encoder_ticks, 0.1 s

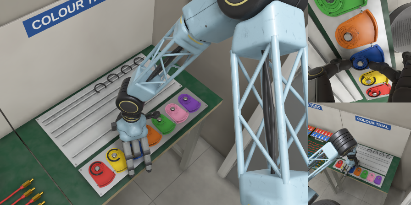R joints 36 55 31 117 -62 26 -121, 605 -88 3, 0 4 -100, -96 28 1, 43, tips 0 -33 155, 30 118 162, 0 34 156, -30 118 162. Torso joints 599. Camera 186 172 951, 44 -38 -81, -58 -81 6
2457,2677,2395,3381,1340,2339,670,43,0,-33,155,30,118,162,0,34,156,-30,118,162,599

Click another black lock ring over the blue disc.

2453,2672,2389,3387,1334,2329,679,28,0,-32,158,30,118,162,0,29,159,-30,118,162,598
